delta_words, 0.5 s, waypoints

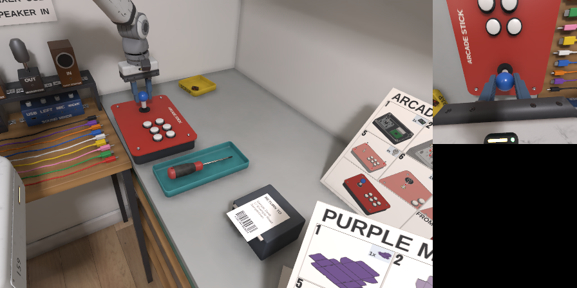R -216 456 783, 0 100 0, -84 0 -55, 33. Base. Camera 554, 4 63 77, 100 -6 0

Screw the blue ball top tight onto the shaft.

R near 1 cw 68 close 32 B500500500
